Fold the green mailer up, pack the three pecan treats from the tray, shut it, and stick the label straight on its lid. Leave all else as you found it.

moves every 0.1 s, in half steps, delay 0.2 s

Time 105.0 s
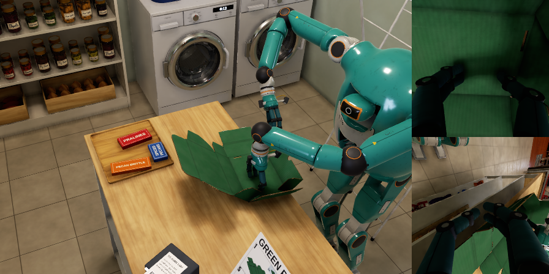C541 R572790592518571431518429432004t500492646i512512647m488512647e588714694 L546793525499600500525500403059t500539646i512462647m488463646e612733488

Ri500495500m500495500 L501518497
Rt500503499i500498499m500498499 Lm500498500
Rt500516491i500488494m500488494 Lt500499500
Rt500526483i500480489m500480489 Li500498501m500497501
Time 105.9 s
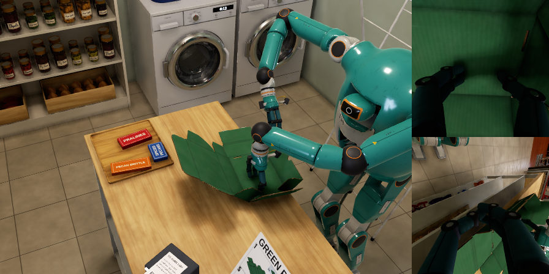C541 R572791592518571432518429432000t500500643i512503645m488503645e588715693 L546793525499600500525500403059t500540645i512463646m488463646e612733489

Rt500497501i500502501m500502501 Li500497501m500496501
Rt500498500
R484500488i500501500m500501500e488506491
R463502473e477522483 Lt500499501
R458500471e475526480
R463498480e482518485 Lt500499501
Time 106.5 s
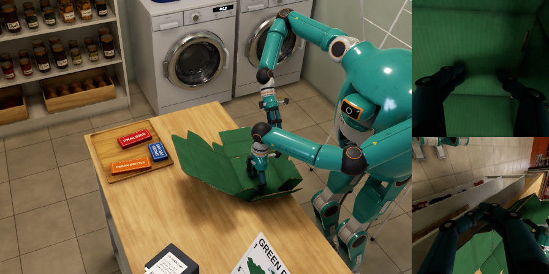C541 R571791592518571432518429432000t500497644i512506646m488506646e587716693 L546793525499600500525501403059t500539645i512462646m488463646e612733488

R457496481e480518481 Li500497501m500496501
R442488471e473524474
R441486458e466528464
R451486447e463524459
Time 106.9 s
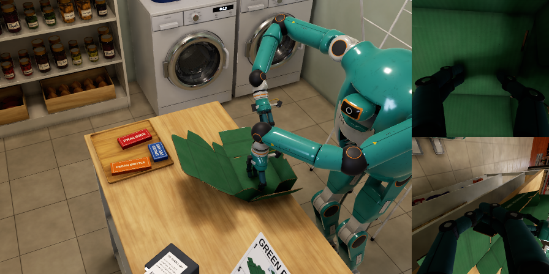C541 R563790586518571432518429432000t500497644i512506646m488506646e582721689 L546793525499600500525500403059t500539646i512462646m488462646e612733489

R467486438500502500500i500499500e462518457
R486488432 Lm500495501
R502492435m500501500 Lm500495502
R510496441
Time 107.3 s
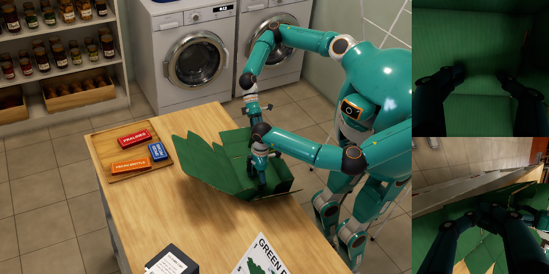C541 R553787575518571432518429432000t500497644i512506646m488505646e574726680 L546793525499600500525500403059t500539646i512462646m488462646e612733488

R517500453t500501500
R520504463m500499500 Li500497501
R521504472 Lm500495501
R521504484i500501500 Lt500500499
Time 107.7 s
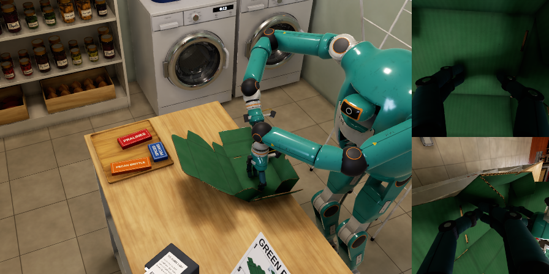C541 R555786563518571432518429432000t500496644i512504645m488506646e569729672 L546793525499600500525500403059t500539646i512462647m488462647e612733488

R500500500
R472496516
R445496541
R429496561i500499500e514488524
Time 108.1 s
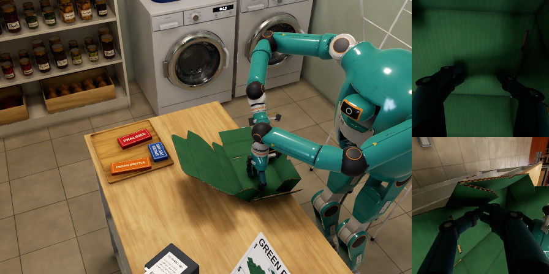C541 R559786559518571432518429432000t500497644i512506646m488506646e568730670 L546793525499600501525501403059t500539645i512462647m488462647e612733488

R426496575e518486527
R426496580e517490525 Lt500500501m500494501
R424500572499500503500e511498515
R417502560499500505500e500506500
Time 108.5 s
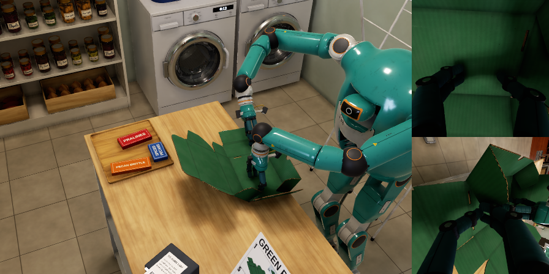C541 R545785571518571432518429431000t500497644i512506646m488506646e571728675 L546793525499600501525501403059t500539645i512462647m488462647e612733488

R405502543496500509500t500501500e490512483 Lm500494500
R400508527498500513500 Lt500501500
R399516509498500517500
R402528490496500521500 Li500497500
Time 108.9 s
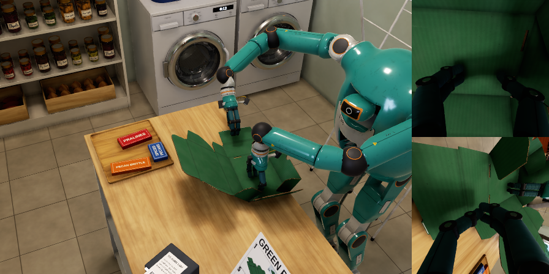C541 R526785584515570430521429433000t500497644i512506646m488506646e571729675 L546793525499600500525501403059t500539646i512462647m488462647e612733488

R412528472496500521500
R428526456497502518500 Lm500497500
R459518450498502513500 Lm500498501
R491510448 Li500497501
